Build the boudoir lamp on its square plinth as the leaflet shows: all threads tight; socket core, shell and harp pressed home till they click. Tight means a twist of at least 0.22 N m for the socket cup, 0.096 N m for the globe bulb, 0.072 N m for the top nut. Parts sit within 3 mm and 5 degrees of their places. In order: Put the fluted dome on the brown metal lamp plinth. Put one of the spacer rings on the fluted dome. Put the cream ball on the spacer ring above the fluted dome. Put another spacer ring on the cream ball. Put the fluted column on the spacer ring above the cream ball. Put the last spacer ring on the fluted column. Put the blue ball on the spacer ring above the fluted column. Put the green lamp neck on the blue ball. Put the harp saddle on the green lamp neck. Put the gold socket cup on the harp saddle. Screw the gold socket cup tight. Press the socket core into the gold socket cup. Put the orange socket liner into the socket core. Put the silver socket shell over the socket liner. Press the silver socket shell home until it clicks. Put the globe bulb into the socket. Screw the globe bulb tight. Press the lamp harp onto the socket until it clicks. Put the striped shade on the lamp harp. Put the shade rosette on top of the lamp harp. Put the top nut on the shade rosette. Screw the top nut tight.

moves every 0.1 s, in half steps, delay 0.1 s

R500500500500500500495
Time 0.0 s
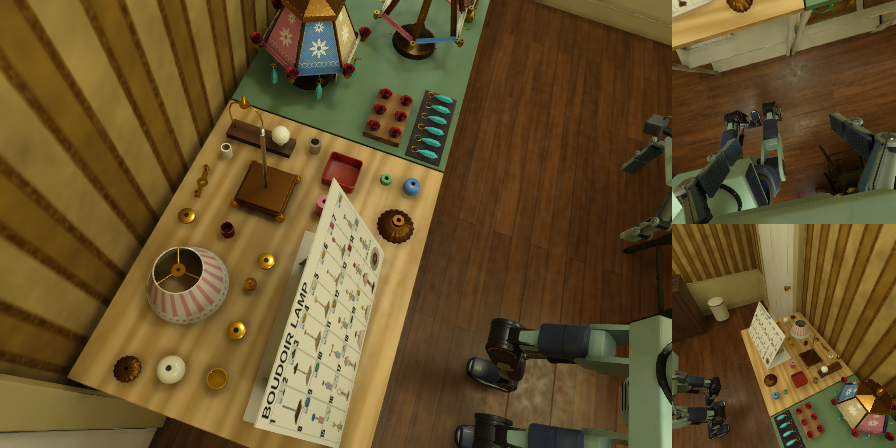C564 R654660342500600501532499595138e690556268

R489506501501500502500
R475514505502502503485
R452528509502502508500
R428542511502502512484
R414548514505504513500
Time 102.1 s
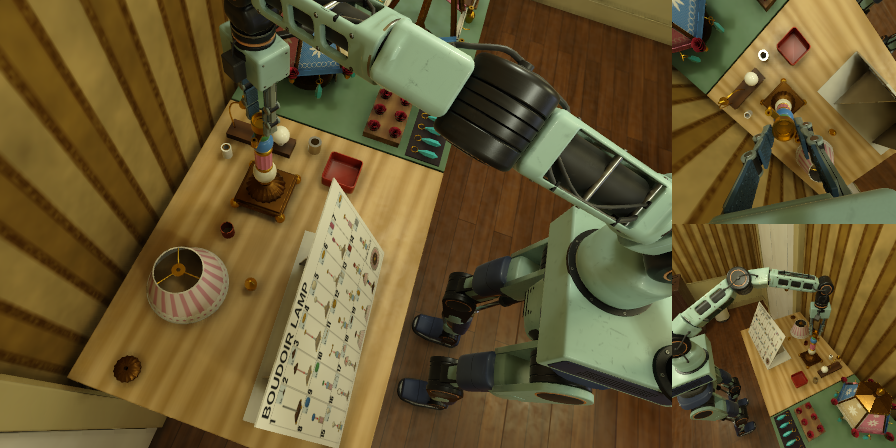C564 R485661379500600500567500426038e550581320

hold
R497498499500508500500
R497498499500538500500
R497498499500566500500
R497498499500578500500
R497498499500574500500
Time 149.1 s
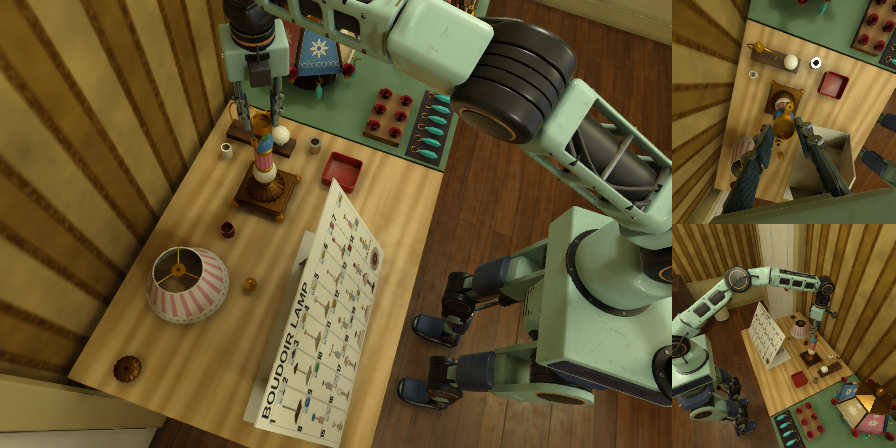C564 R485660379500600500600500509038e553577325

R497500499502554499500
R497500499502522499500
hold
R497500499500502500500
hold
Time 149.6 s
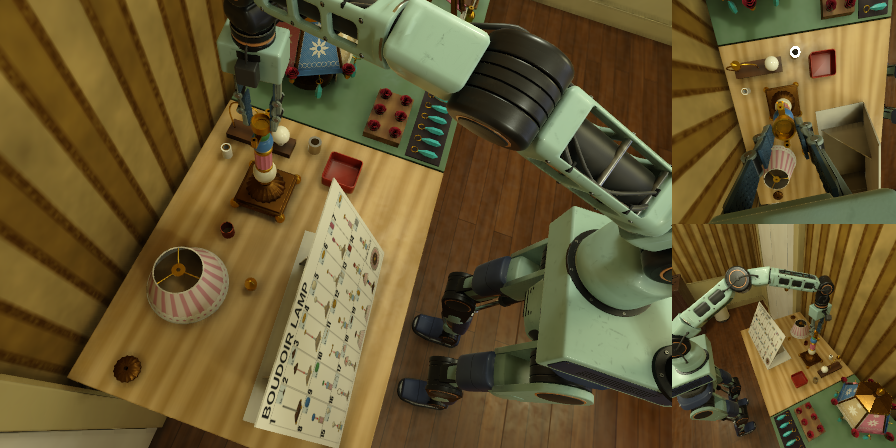C564 R485660379500600500598500478038e552577324

R497500499500502500500
R497500499500528500500
R497500499500560500500
R497500499500578500500e490512487
R497500499500578500500
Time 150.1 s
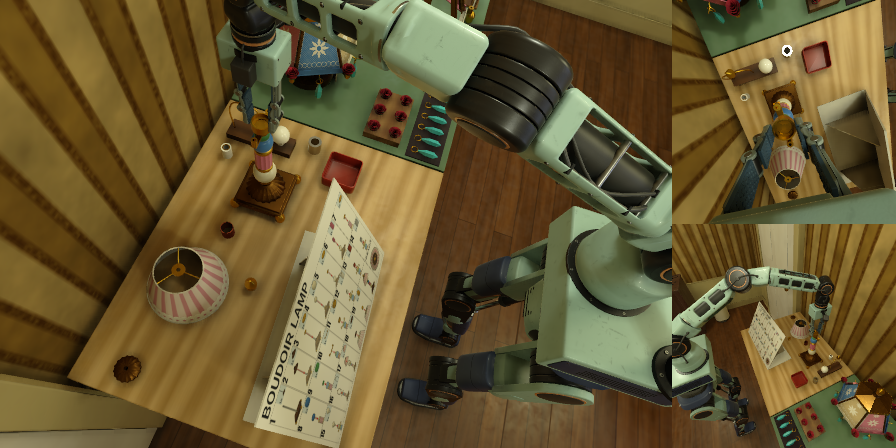C564 R485660379500600500587500450038e551579323

R497500499502554499500
hold
hold
R497500499500536500500
R497500499500570500500
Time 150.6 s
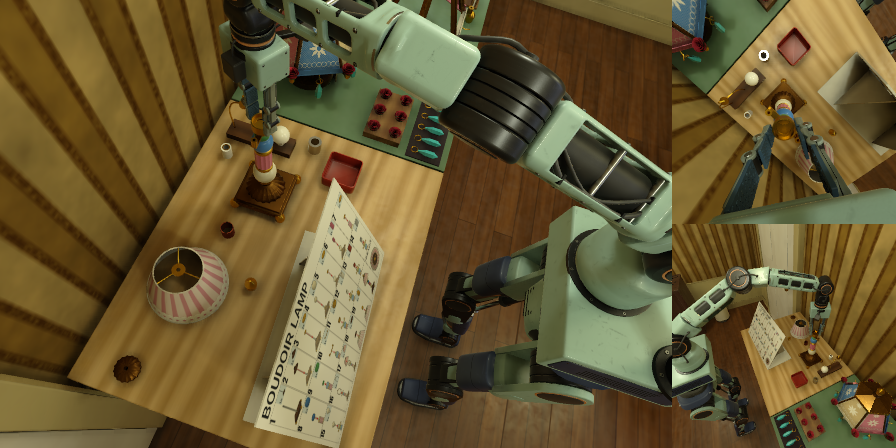C564 R485661379500600500567500426038e551580321

R497500499500580500500
R497500499500574500500
R497500499500548500500
hold
hold
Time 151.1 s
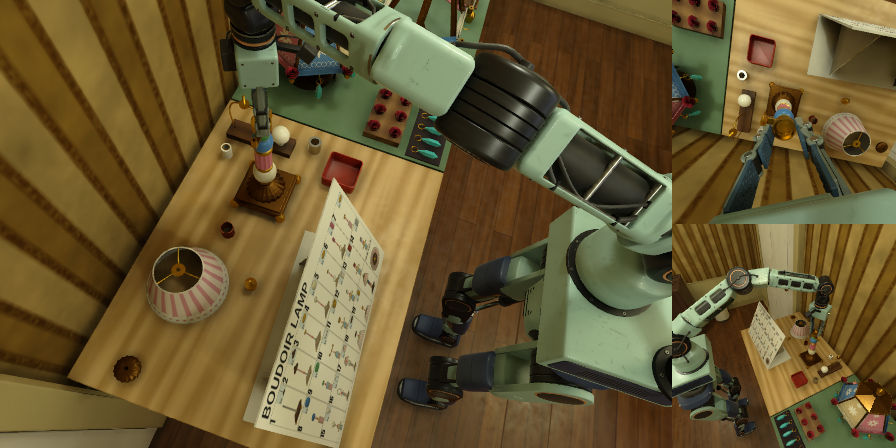C564 R485661379500600500514500401038e550581320

hold
R496500500500502500510
R496500500500502500509
R500500500500500500500
hold
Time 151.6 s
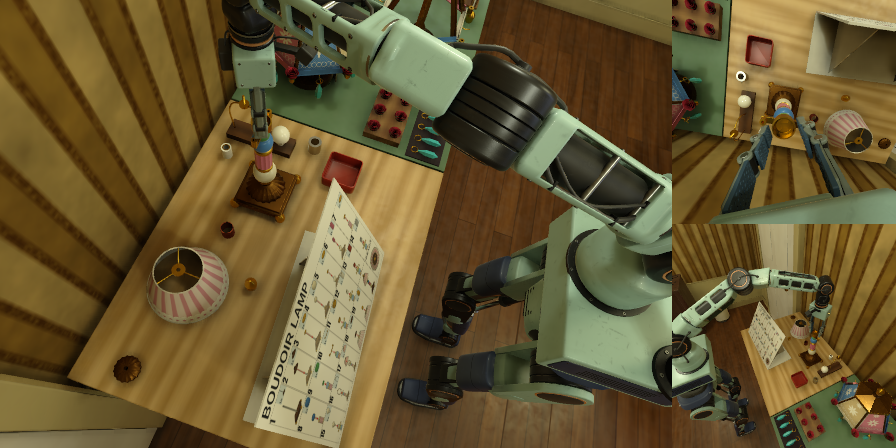C564 R484661379500600500512500401047e550582321

R500498500500478500500
R499500498500440500500
R500500500498412501500
R501500502498406501500e506494506
R501500502500404500500
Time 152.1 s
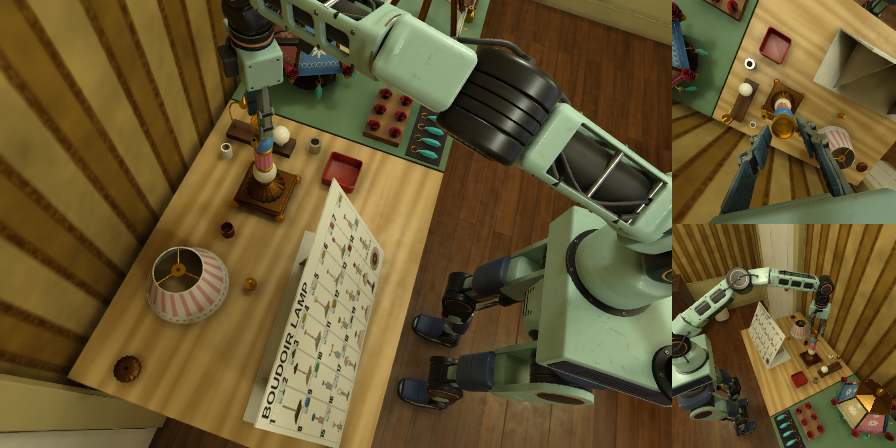C564 R484660379500600500557500418047e551580322

R499500498500402500500
R500500500498404501500
R501500502498406501500
R501500502500404500500
R499500498500404500500
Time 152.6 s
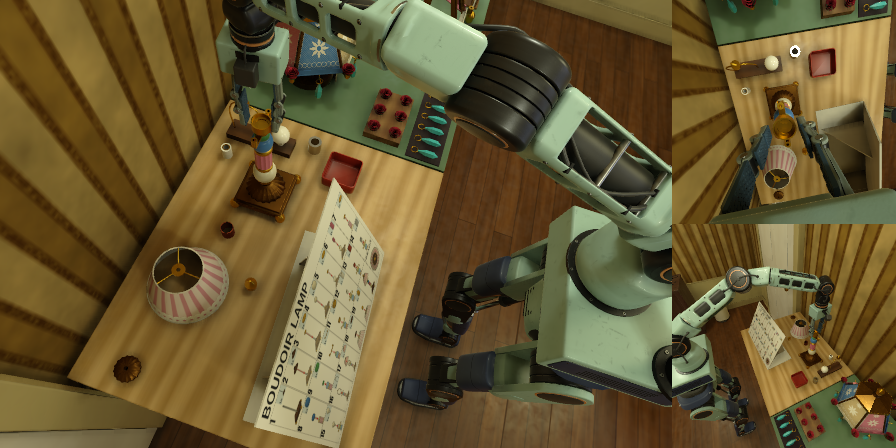C564 R485661379500600500600500496047e553577325

R500500500498426501500
R501500502500466500500
R500500500500492500500
hold
R500500500500500500467
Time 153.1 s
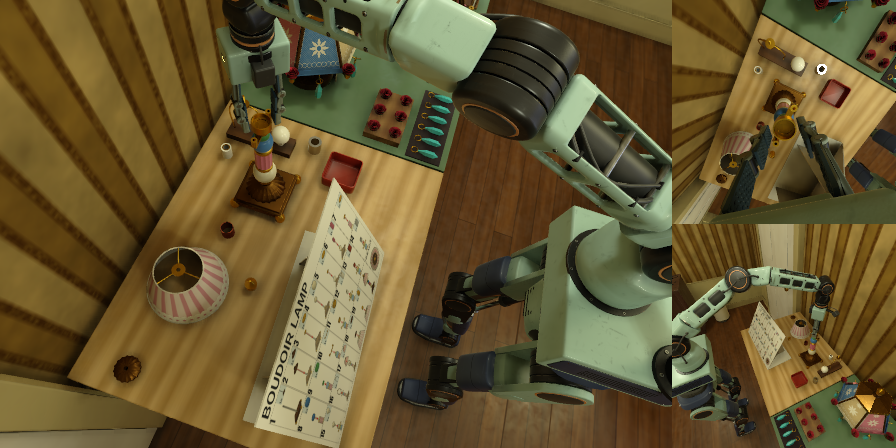C564 R484660379500600500592500538047e554576326

hold
hold
hold
hold
hold
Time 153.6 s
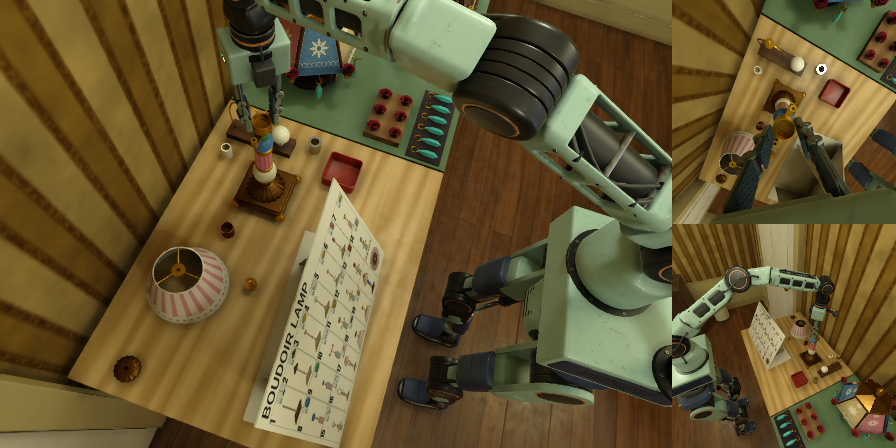C564 R485661379500600500592500538038e554576326

R497500499500520500500
R497500499500552500500e496508489
R497500499500572500500
R497500499500578500500
R497500499500562500500
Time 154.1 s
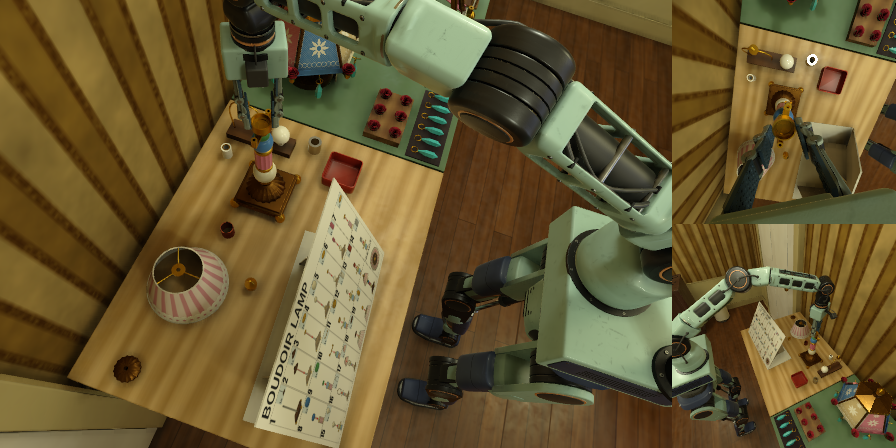C564 R485661379500600500600500499037e552578325

R496500497500530500500
hold
hold
R496500497502534499500
R497500499502568499500
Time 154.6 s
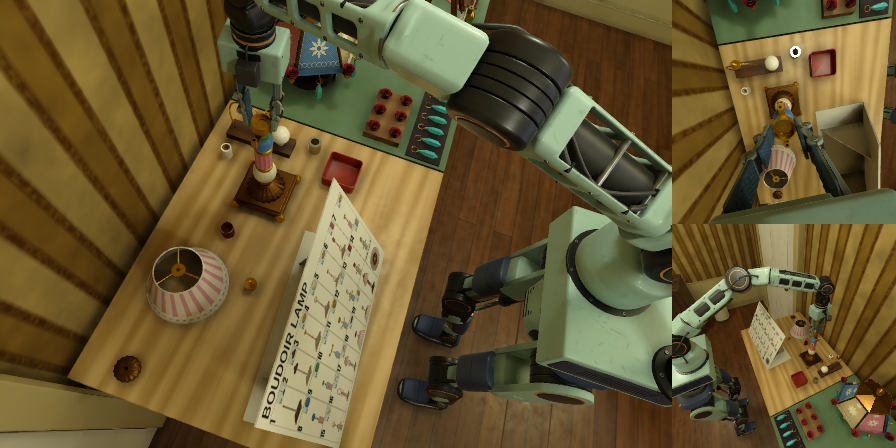C564 R485661379500600500597500476037e552578324

R497500499500582500500
R497500499500576500500
R496500497500548500500
hold
hold
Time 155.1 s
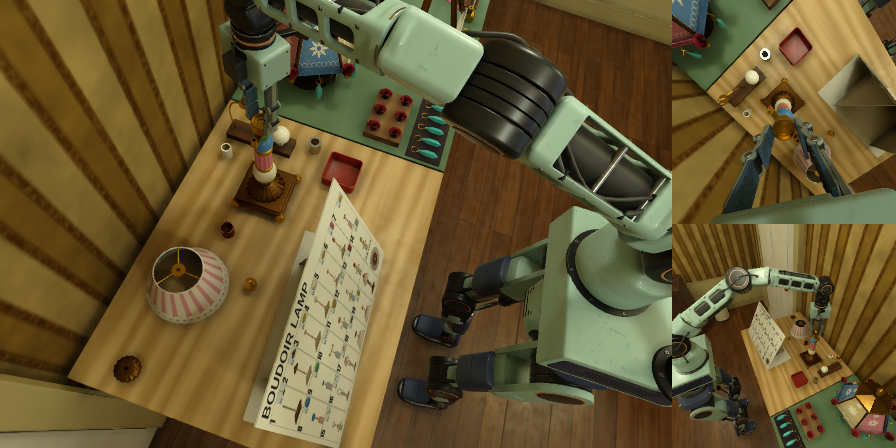C564 R485661379500600500568500427037e551579322

hold
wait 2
R496500497500518500500
R496500497500552500500e492512491
R496500497500574500500
R496500497502580499500
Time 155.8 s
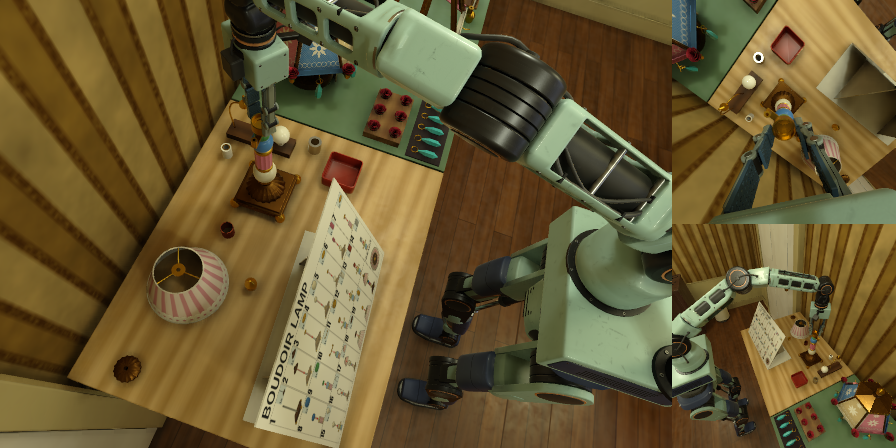C564 R485661379500600500547500412037e550580321

R496498500502564499500
R496498500500530500500
hold
hold
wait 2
R496498500501502502510
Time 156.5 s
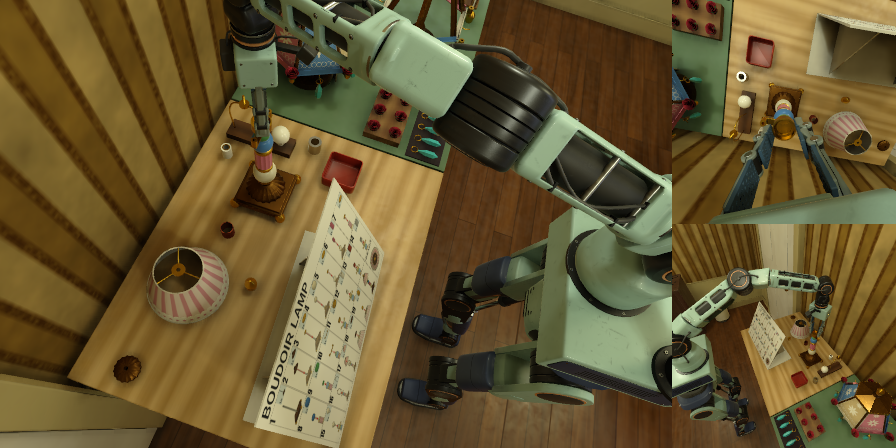C564 R485661379501600500514500401037e550582320

hold
R499500498
hold
R500500500500478500500
R500500500500438500500
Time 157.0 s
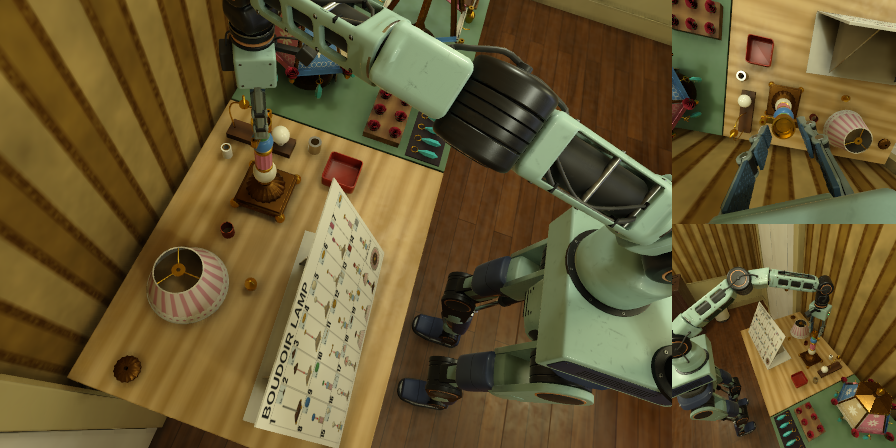C564 R484661379500600500513500401048e550581320

R500500500498412501500
R501500502498406501500
R501500502500404500500
R500500500500406500500e503496505
R499500498500406500500
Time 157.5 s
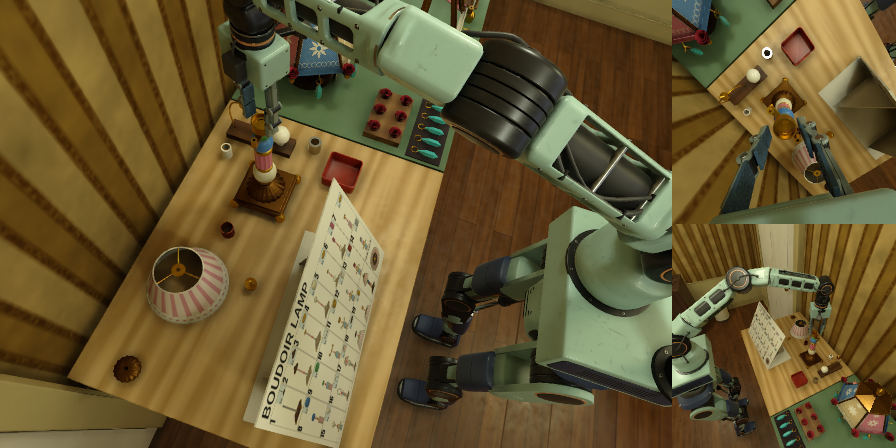C564 R484660379500600500583500444047e552579323

R500500500500402500500
R501500502500406500500
R501500502498404501500
R500500500498426501500
R500500500500464500500
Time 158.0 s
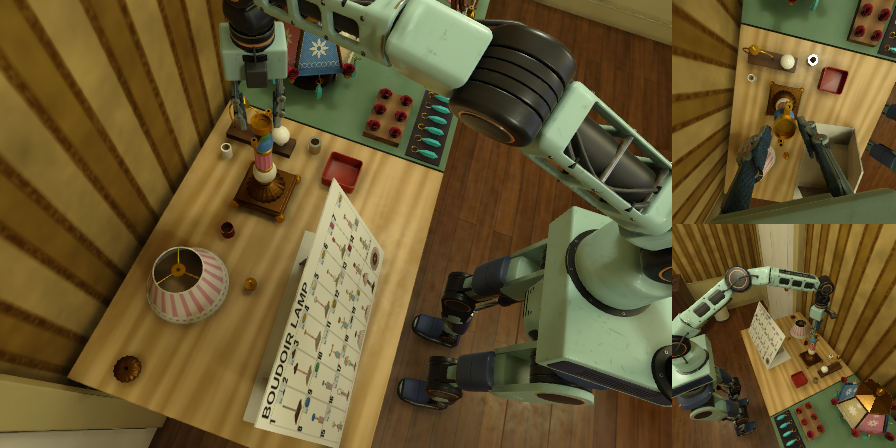C564 R484661379500600500595500530047e554576326

hold
hold
R500500500500502500461
hold
hold
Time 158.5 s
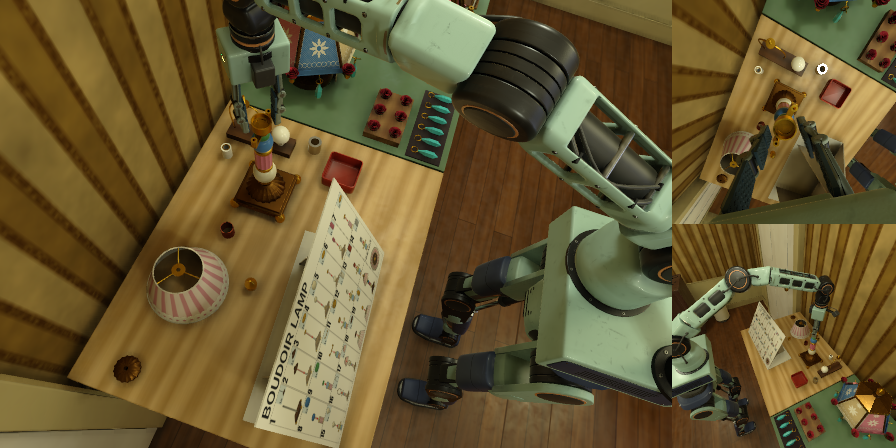C564 R484661379500600500592500538044e554576326

hold
hold
hold
R497500499500518500500
R497500499500550500500
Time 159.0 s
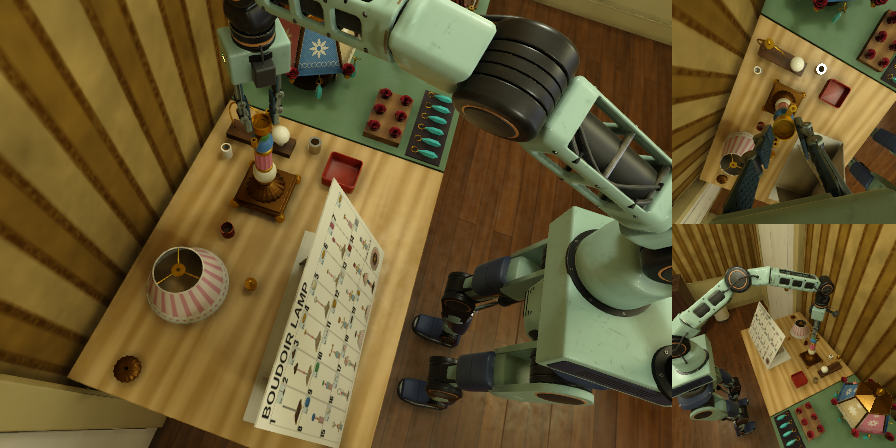C564 R485661379500600500593500536038e553576326

R497500499500574500500
R497500499500580500500
R496500497500562500500e492508486
R496500497500530500500
hold
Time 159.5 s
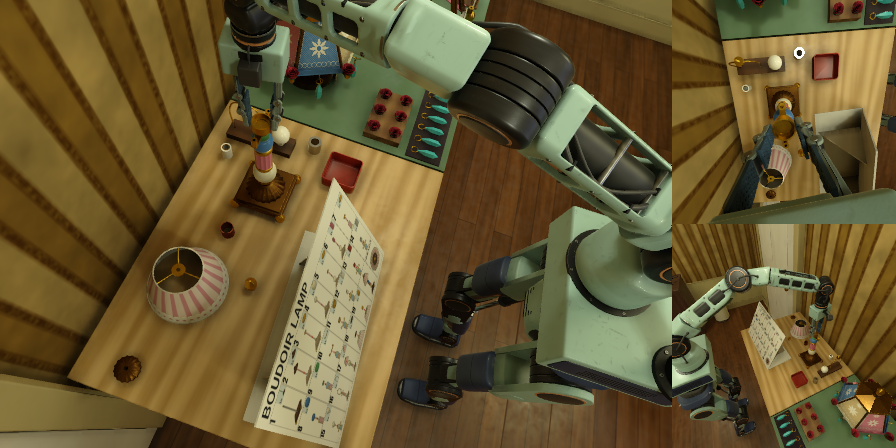C564 R485661379500600500598500481038e552578324

R496500497500502500500
hold
hold
R496500497500534500500
R496500497500568500500
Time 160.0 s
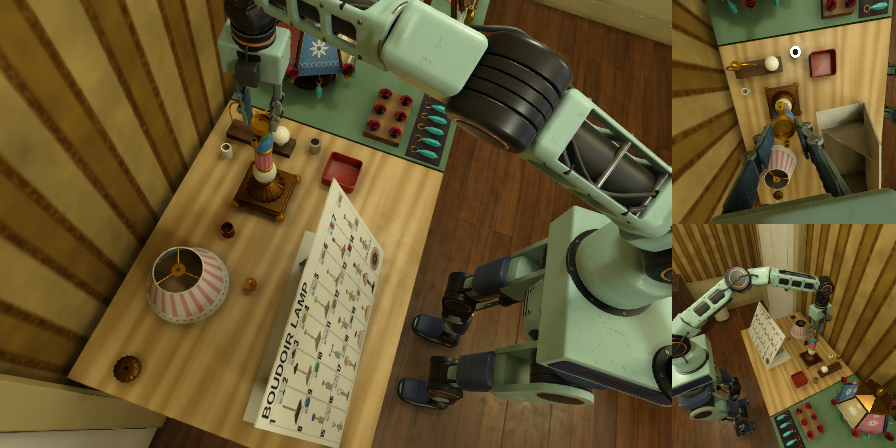C564 R485661379500600500597500475038e552578323

R496500497500580500500
R496500497500574500500
R496500497500548500500
R496500497500518500500
hold
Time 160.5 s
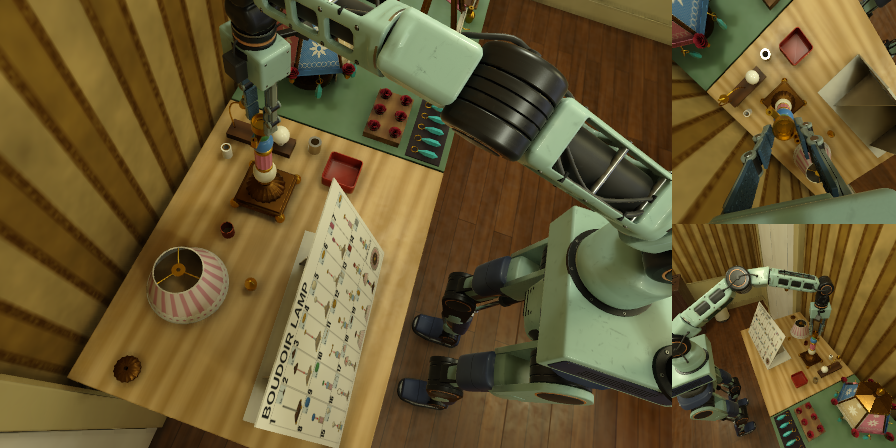C564 R485661379500600500569500427038e551579322

hold
R496500497500534500500
R496498497500568500500
R495498498500580500500
R495498498500576500500
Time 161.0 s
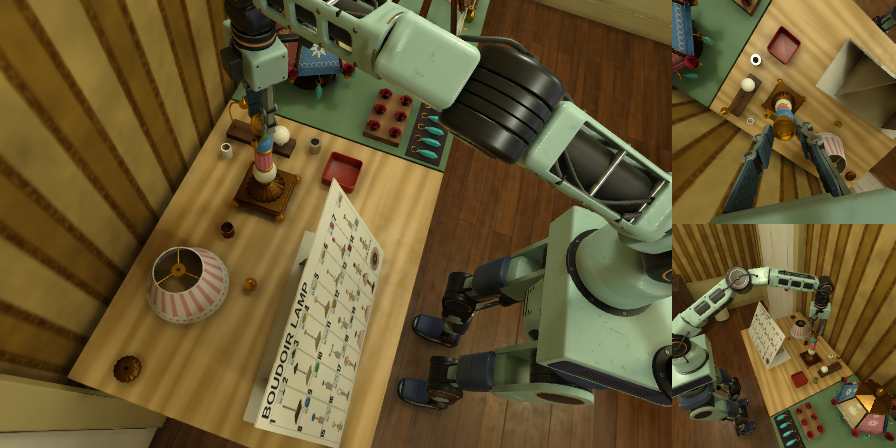C564 R485661379500600500547500412038e550580321

R495498498500548500500
R497498499500516500500
hold
hold
R496498500501536502500e495508491
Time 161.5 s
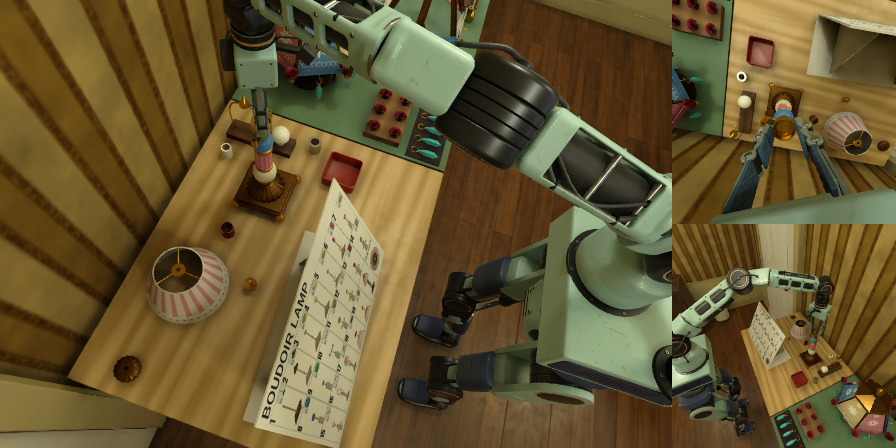C564 R485661379501600500514500401038e550581321

R496498500501564502500
R496498500501548502500
hold
hold
R500500500500500500500
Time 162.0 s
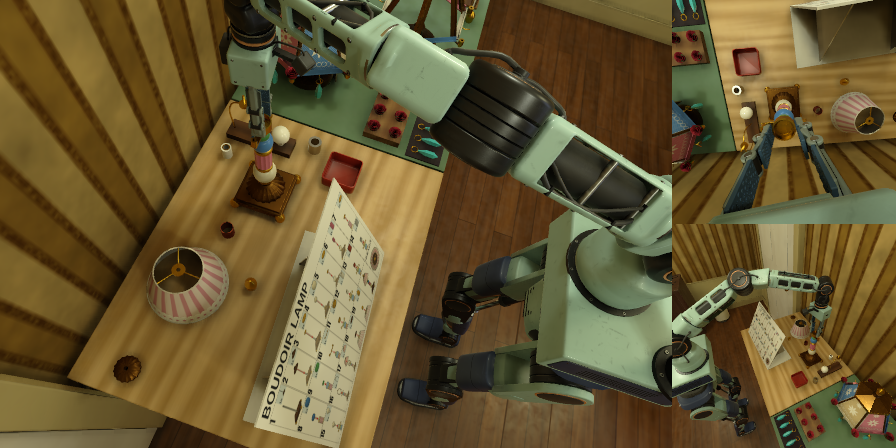C564 R485661379500600500484500401038e549582319

hold
hold
hold
R500500500500500500510
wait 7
R500500500500498500500
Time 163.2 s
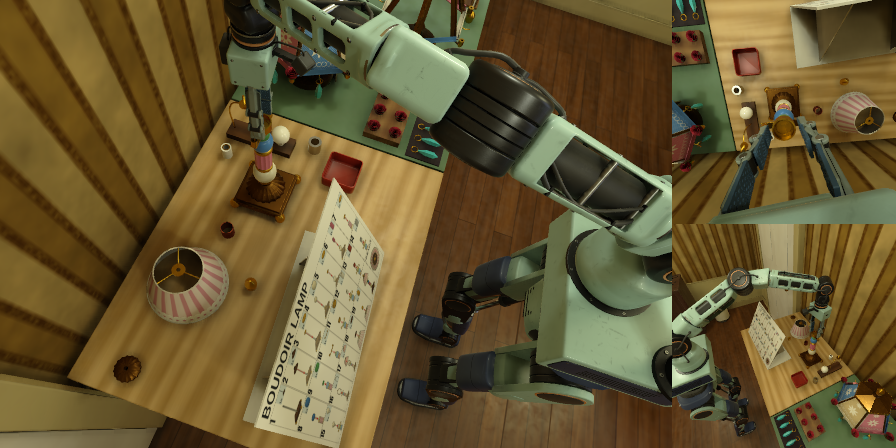C564 R485661379500600500484500401048e549582319

R497500499501472502500
R496498500501438502500
R498498501500418500500
R500500500500412500500
R499500498498412501500
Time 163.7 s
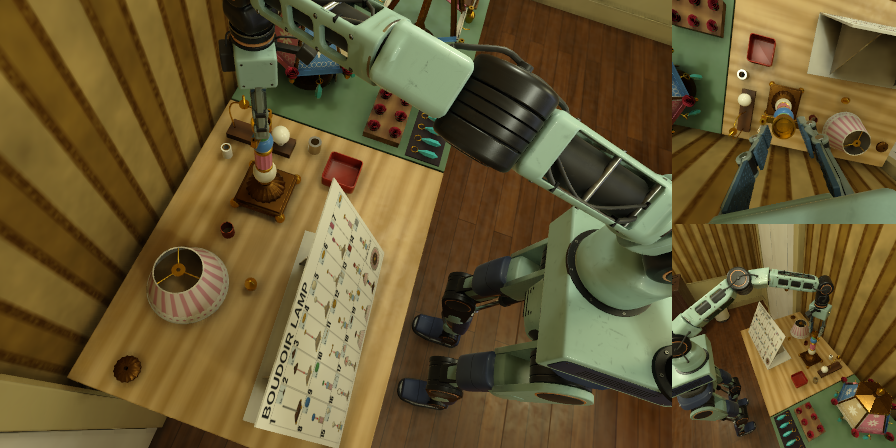C564 R485661379500600500524500403048e550581320

R500500500498414501500
R501500502500412500500e504494507
R500500500500410500500
R499500498500412500500
R500500500498416501500
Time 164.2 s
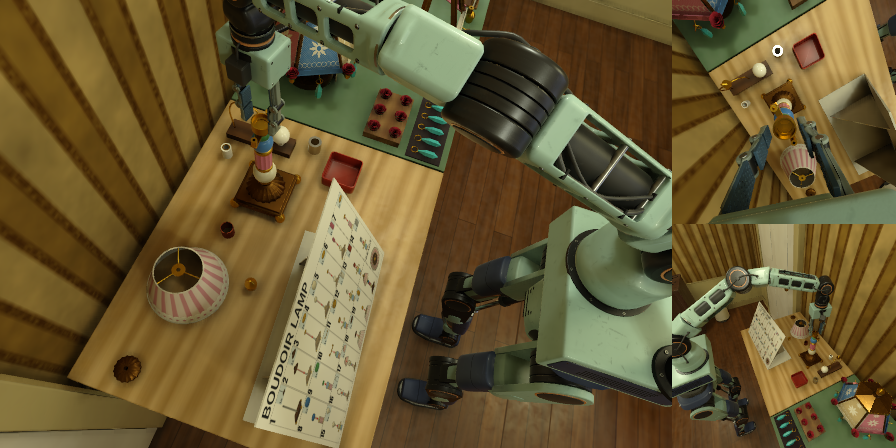C564 R484661379500600500592500462048e552578323

R500500500498442501500
R500498500500476500500
hold
hold
R499482503500500500500
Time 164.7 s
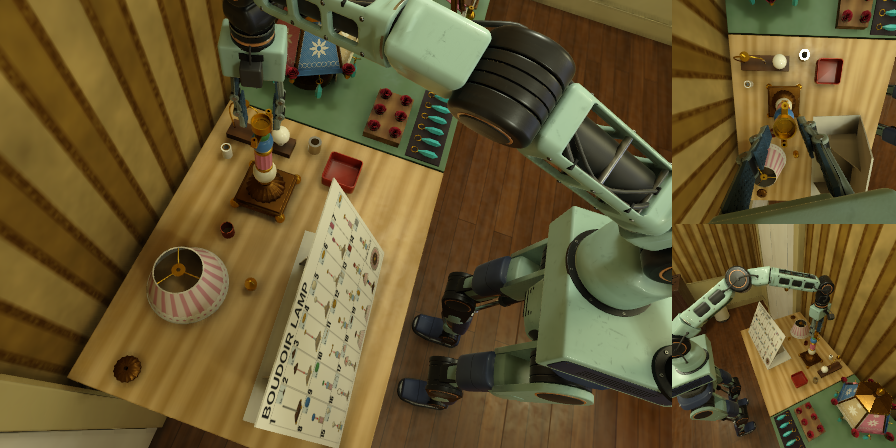C564 R484660379500600500600500496048e553577324

R498462505502496499500
R496446521507486501500
R494442533512474500497
R490452543514468501500
R487474542515468503496
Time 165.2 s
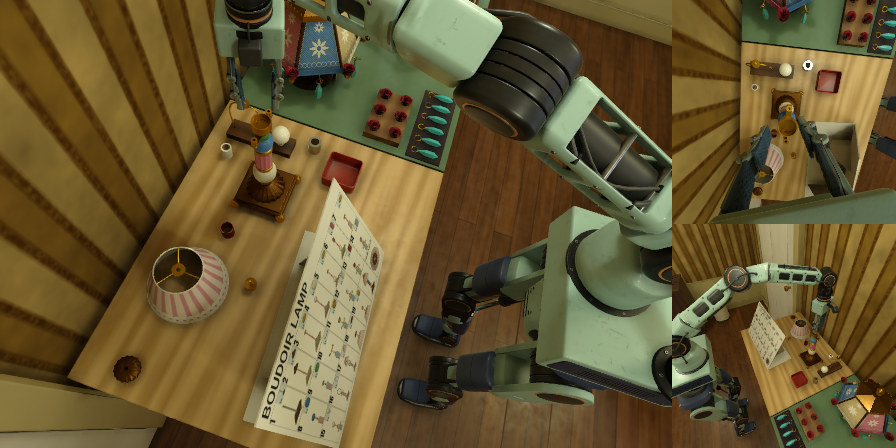C564 R483650383500600505600500507048e554575326

R483496539516466505500
R482510538516466505500e496502493
R481522536516466505500e495504491
R478532535515466506500e500500491
R479540532514466508497
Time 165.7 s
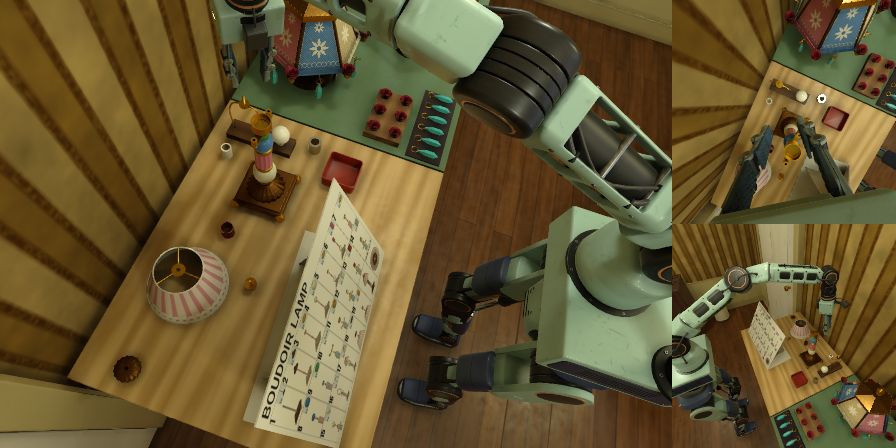C564 R479650395492598520591500541044e554576327

R480544530514466508500
R481548527512466509500
R478552526510466510500
R478554526511466512500
R477558524511464512500
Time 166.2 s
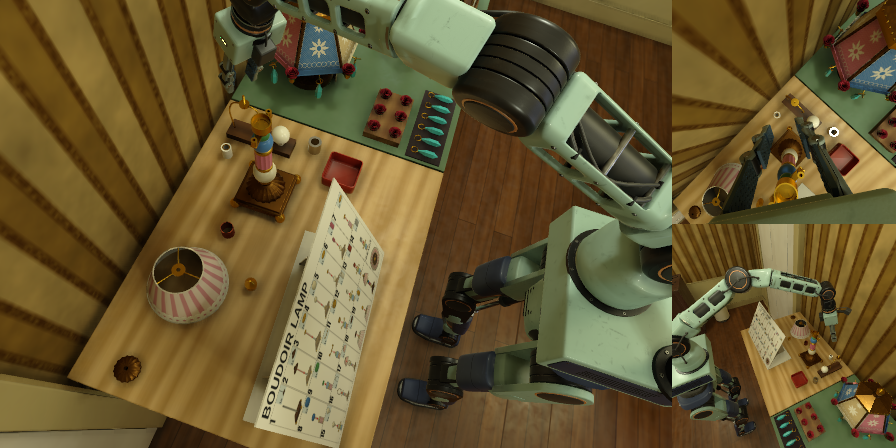C564 R473661403478594525575500566041e554576328

R477558520509464511500
R477558520507464512497
R477558520507464512500
R475556516506466510500
R472552511504468511500
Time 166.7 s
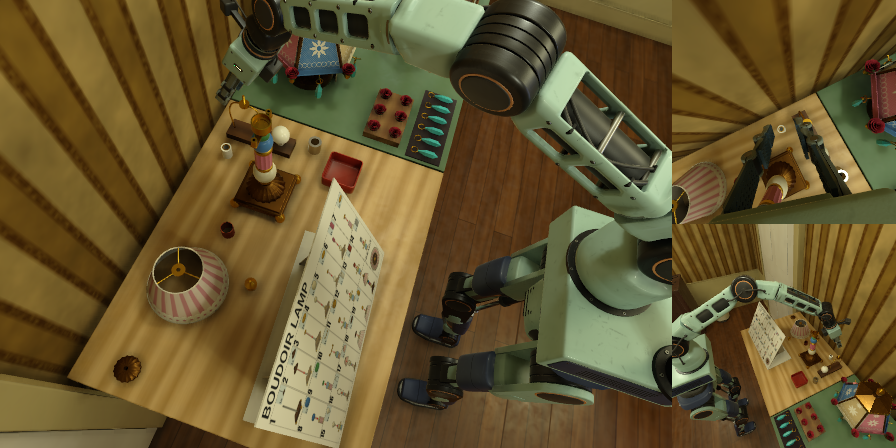C564 R467677409460589523549499587038e556580339

R471548509501470511500
R472546504501474511500
R470544501502476508500
R469546494502478508500
R470550492500480509500
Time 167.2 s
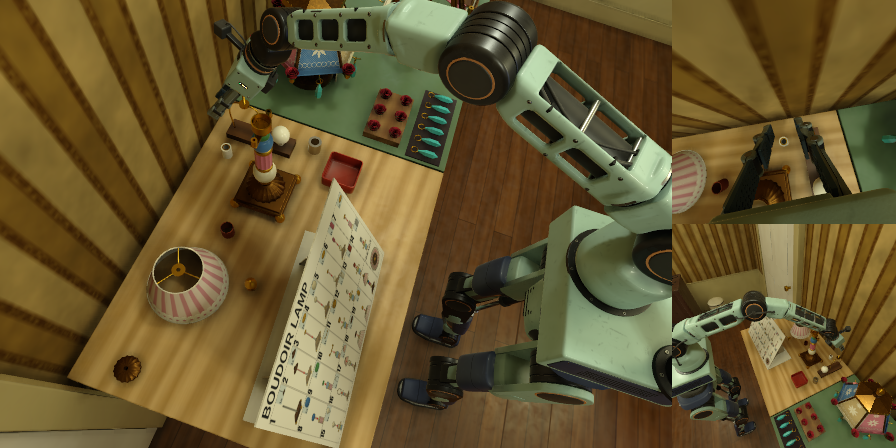C564 R458692411447584512522499598038e558596354

R478550489500482509500
R485548486500486509500
R497542483500492509500
R507540484500496509500
R520538486499500507500
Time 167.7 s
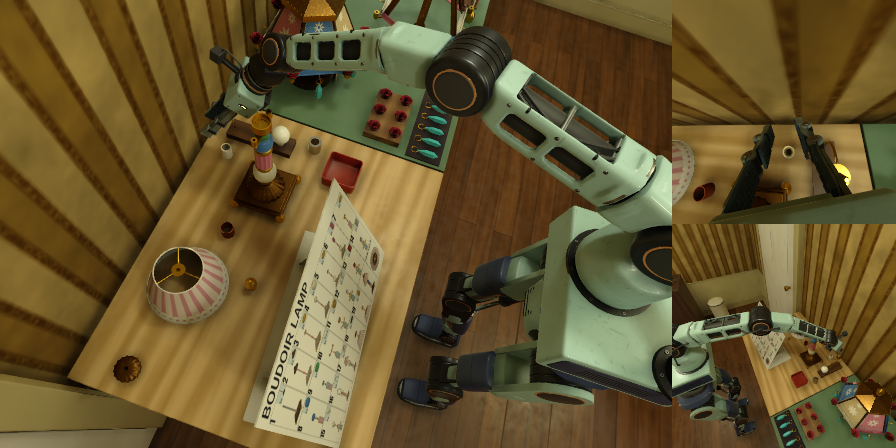C564 R455705407440580506509500600038e560606360

R526532490500504504500
R527524491500504504500
R524520493499504503500
R515512498
R503504498500502500500
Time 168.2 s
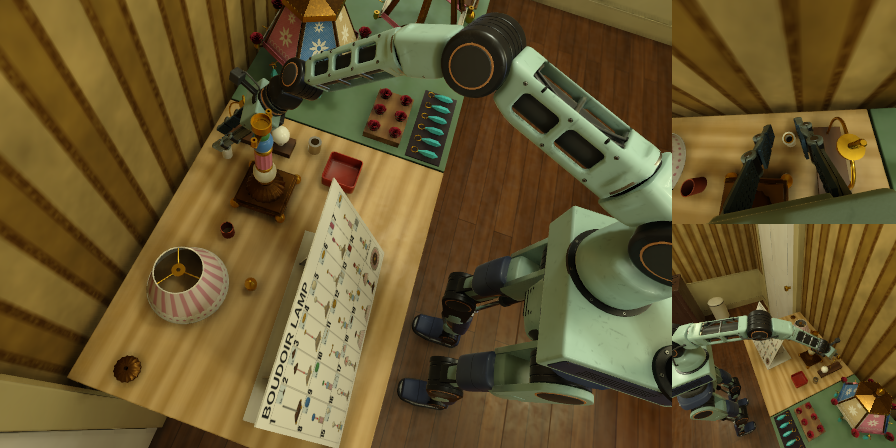C564 R461713405437577508512500599038e565603365

hold
hold
R502510503
R502522503
R502532503
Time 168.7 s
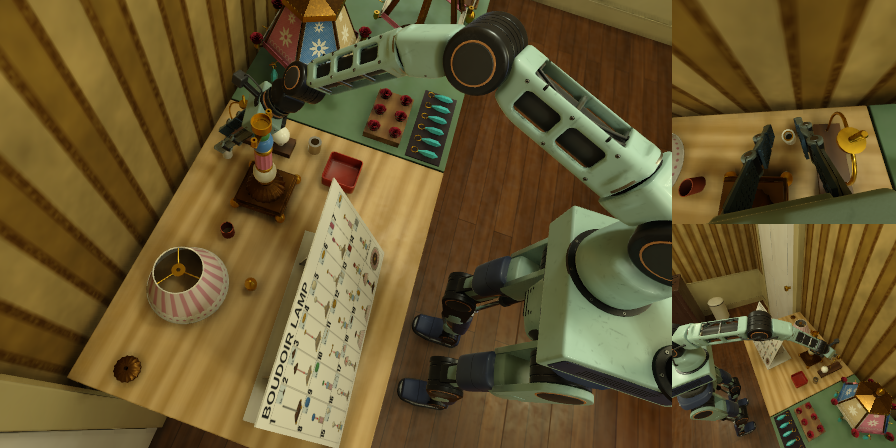C564 R462714405437577508513500599038e565605366

R503534501
R500528500
R499522498
hold
hold
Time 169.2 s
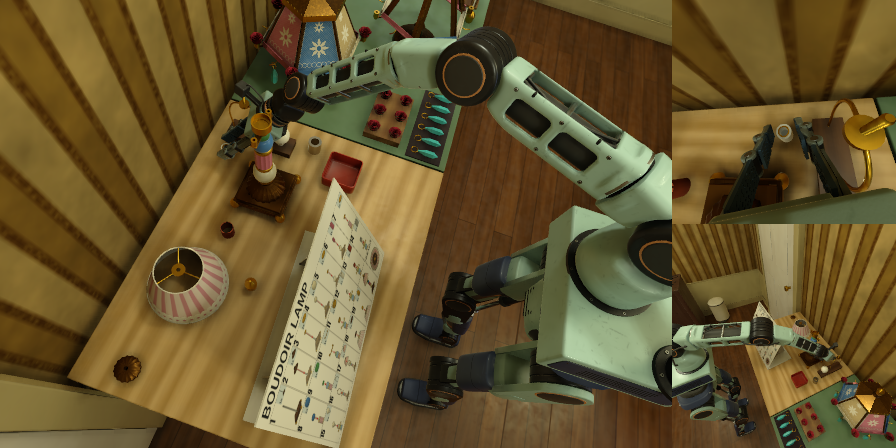C564 R462722405437577508513500599038e565611366

hold
R501500502500500500480
hold
hold
hold
